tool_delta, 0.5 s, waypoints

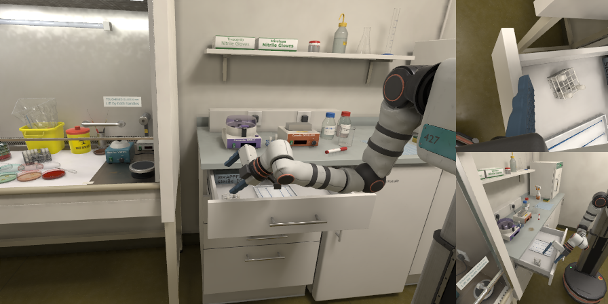R 30 396 764, -58 73 36, -18 -55 82, 96. Camera 1303, 1 33 94, 100 -3 0

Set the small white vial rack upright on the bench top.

R406551549558488510500
